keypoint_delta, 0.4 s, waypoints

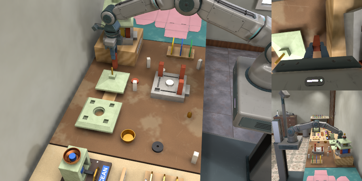R -109 774 994, 0 100 0, 24 0 97, 21. Base. Camera 873, 0 72 69, 100 0 0

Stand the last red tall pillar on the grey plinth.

R550450460502500510498500490 B500500500
